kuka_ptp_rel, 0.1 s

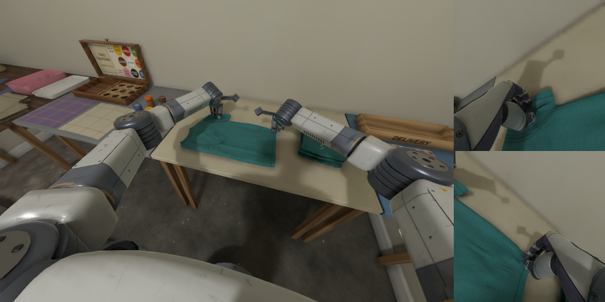R joints 78 16 -86 67 43 -60 60, 737 -44 30, 11 0 -99, 99 3 11, 0, tips 15 44 122, 20 56 125, 4 58 125, -12 52 122, -28 53 109. L joints 76 25 -77 49 50 -56 44, 789 249 14, 3 1 -100, -98 -21 -3, 6, tips 17 -40 121, 21 -60 124, 4 -63 124, -12 -61 122, -28 -63 110. Torso joints 602. Base. Camera 125 21 512, 64 18 -74, 27 -96 0

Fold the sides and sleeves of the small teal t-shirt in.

R: PTP_REL {A1 0.00, A2 0.02, A3 0.00, A4 0.05, A5 -0.01, A6 -0.02, A7 0.02}
L: PTP_REL {A1 -0.03, A2 0.14, A3 0.00, A4 0.32, A5 -0.08, A6 -0.10, A7 0.17}
L: GRIP(2.8)
L: SET_thumb({thumb_x 0.0, thumb_y -1.8, thumb_z -0.3})
L: SET_index({index_x 0.0, index_y 1.6, index_z -0.4})
